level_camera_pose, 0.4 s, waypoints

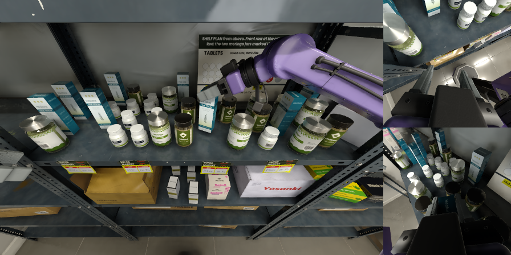R 44 177 381, -74 56 38, 45 0 89, 40. L -396 250 166, 30 85 44, 82 0 -57, 65. Base. Head 0 40. Camera 1551, 0 64 77, 100 0 0
R511544345426556538545500589040 L401563292530585544582500443065 B500500500 E500500

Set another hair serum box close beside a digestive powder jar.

R511543345425553539546501589037 L402562293529585544582501443065 E500499
